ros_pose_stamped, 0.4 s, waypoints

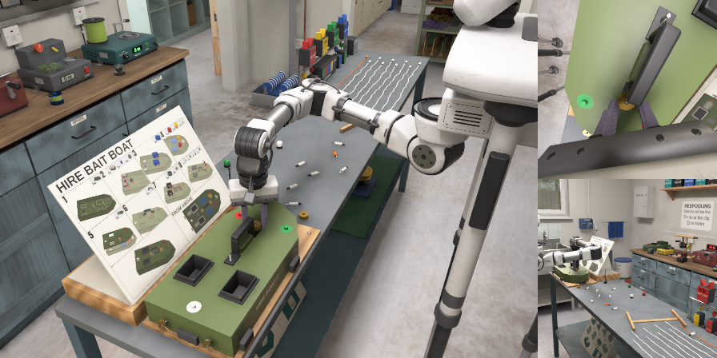R 593 279 100, 0 0 -100, 80 60 0, 32. Base. Camera 163 1028 790, 39 -74 -55, -89 -45 -2
pose: {position: {x: 0.5935, y: 0.2788, z: 0.1000}, orientation: {x: 0.449, y: 0.894, z: 0.001, w: 0.002}}
gripper: {position: 0.0324}
base: {forward: 0.0000, left: 0.0000, turn_left: 0.000}

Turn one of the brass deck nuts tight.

pose: {position: {x: 0.5912, y: 0.2778, z: 0.1001}, orientation: {x: 0.701, y: 0.713, z: 0.000, w: 0.002}}
gripper: {position: 0.0244}
base: {forward: 0.0000, left: -0.0001, turn_left: 0.000}
